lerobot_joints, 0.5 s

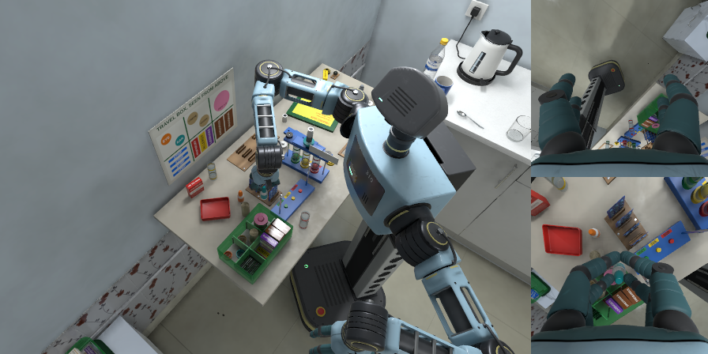R joints 96 42 -96 123 -90 101 81, 378 -149 187, 0 -27 -96, -100 0 1, 0, tips 18 -5 130, 19 8 130, -19 13 131, -19 -15 131. L joints 116 96 -87 123 -75 115 10, 329 408 314, -1 -2 -100, 94 -34 0, 112, tips 19 66 131, 19 -66 131, -19 -66 131, -19 66 131. Torso joints 820. Base. Camera 545 505 1190, -15 -55 -82, -97 24 1
{"right_j1.pos": 95.9, "right_j2.pos": 41.6, "right_j3.pos": -95.9, "right_j4.pos": 123.4, "right_j5.pos": -90.0, "right_j6.pos": 100.7, "right_j7.pos": 81.1, "right_grip.pos": 0, "right_thumb_x.pos": 18.2, "right_thumb_y.pos": -5.3, "right_thumb_z.pos": 130.4, "right_index_x.pos": 18.6, "right_index_y.pos": 7.8, "right_index_z.pos": 130.1, "right_middle_x.pos": -18.6, "right_middle_y.pos": 13.1, "right_middle_z.pos": 131.1, "right_ring_x.pos": -18.6, "right_ring_y.pos": -15.4, "right_ring_z.pos": 131.1, "left_j1.pos": 115.7, "left_j2.pos": 96.1, "left_j3.pos": -86.5, "left_j4.pos": 123.1, "left_j5.pos": -75.1, "left_j6.pos": 115.2, "left_j7.pos": 10.3, "left_grip.pos": 100, "left_thumb_x.pos": 18.6, "left_thumb_y.pos": 66.1, "left_thumb_z.pos": 131.0, "left_index_x.pos": 18.6, "left_index_y.pos": -66.1, "left_index_z.pos": 131.0, "left_middle_x.pos": -18.6, "left_middle_y.pos": -66.1, "left_middle_z.pos": 131.0, "left_ring_x.pos": -18.6, "left_ring_y.pos": 66.1, "left_ring_z.pos": 131.0, "t1.pos": 819.9, "forward.pos": 0.0, "left.pos": 0.0, "turn_left.pos": 0.0}

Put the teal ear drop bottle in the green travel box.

{"right_j1.pos": 95.8, "right_j2.pos": 41.1, "right_j3.pos": -96.0, "right_j4.pos": 122.4, "right_j5.pos": -90.1, "right_j6.pos": 100.6, "right_j7.pos": 80.6, "right_grip.pos": 0, "right_thumb_x.pos": 18.2, "right_thumb_y.pos": -3.0, "right_thumb_z.pos": 129.5, "right_index_x.pos": 18.6, "right_index_y.pos": 3.7, "right_index_z.pos": 129.1, "right_middle_x.pos": -18.6, "right_middle_y.pos": 7.7, "right_middle_z.pos": 129.8, "right_ring_x.pos": -18.6, "right_ring_y.pos": -9.9, "right_ring_z.pos": 129.9, "left_j1.pos": 115.4, "left_j2.pos": 95.6, "left_j3.pos": -86.9, "left_j4.pos": 122.3, "left_j5.pos": -75.5, "left_j6.pos": 114.9, "left_j7.pos": 9.8, "left_grip.pos": 100, "left_thumb_x.pos": 18.6, "left_thumb_y.pos": 66.1, "left_thumb_z.pos": 131.0, "left_index_x.pos": 18.6, "left_index_y.pos": -66.1, "left_index_z.pos": 131.0, "left_middle_x.pos": -18.6, "left_middle_y.pos": -66.1, "left_middle_z.pos": 131.0, "left_ring_x.pos": -18.6, "left_ring_y.pos": 66.1, "left_ring_z.pos": 131.0, "t1.pos": 819.9, "forward.pos": -2.6, "left.pos": -2.2, "turn_left.pos": -0.1}
